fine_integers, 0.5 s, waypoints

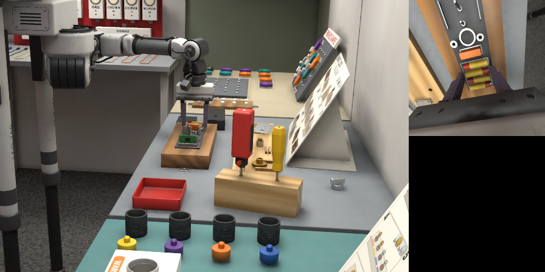R 546 256 925, 1 1 -100, -100 1 -1, 54. Base. Camera 719 -1506 1405, -8 96 -28, 100 9 2
54596,25614,92550,-22027,22259,28,5444,0,0,0

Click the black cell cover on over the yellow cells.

54397,26237,93796,-22025,22257,20,5340,-9,2,0
